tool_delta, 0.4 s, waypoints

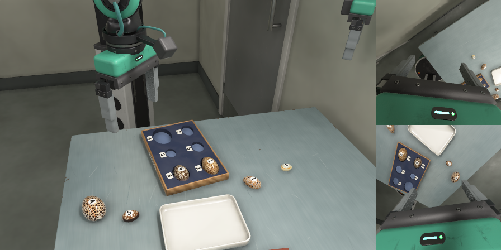R -101 317 503, 0 100 0, -50 0 -86, 110. L 413 303 776, 0 100 0, -50 0 -87, 110. Camera 1412, 0 58 82, 100 0 0

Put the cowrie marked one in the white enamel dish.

R500499504500500503500 L500500500
